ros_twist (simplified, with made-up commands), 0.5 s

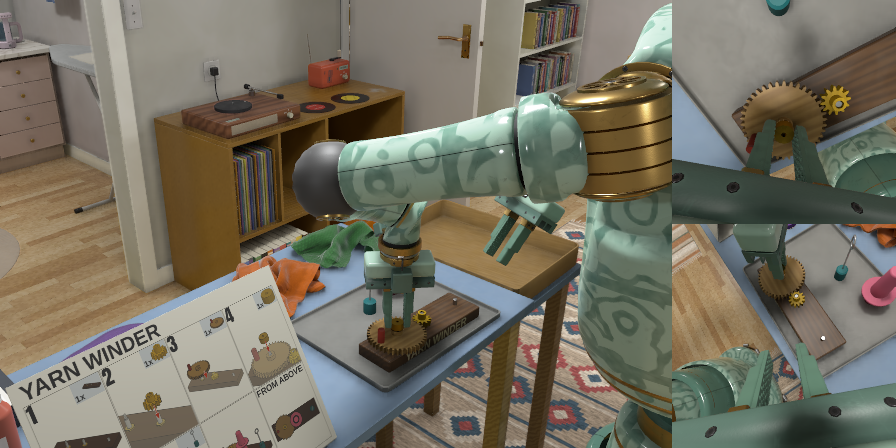R 352 -59 160, 22 53 -82, 93 -38 0, 27. L 435 107 68, 0 0 -100, -69 -73 0, 21. Camera -172 878 712, 63 -65 -43, -72 -69 -1

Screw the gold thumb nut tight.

right_twist: {linear: {x: 0.000, y: 0.000, z: 0.000}, angular: {x: 0.00, y: 0.00, z: 0.00}}
right_gripper: {position: 0.027}
left_twist: {linear: {x: -0.001, y: -0.001, z: 0.000}, angular: {x: 0.00, y: 0.00, z: -2.00}}
left_gripper: {position: 0.016}
